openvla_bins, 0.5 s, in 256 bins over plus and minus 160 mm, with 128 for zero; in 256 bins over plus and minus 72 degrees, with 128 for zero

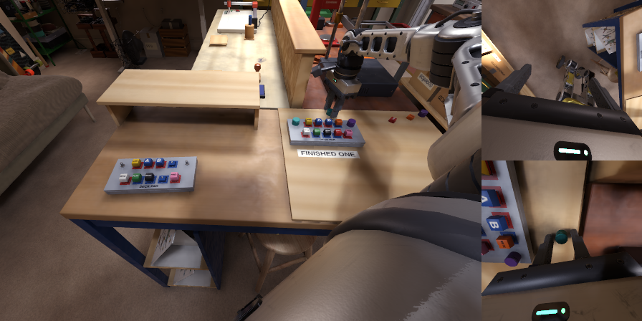R 303 -170 694, 0 66 75, -21 -73 65, 35. L -422 127 48, 0 66 75, 62 -59 52, 110. Base. Head -34 49. Camera 435, 0 -66 -75

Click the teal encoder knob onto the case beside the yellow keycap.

128 126 125 128 128 128 18 128 128 128 128 128 128 255 128 128 128 128 128
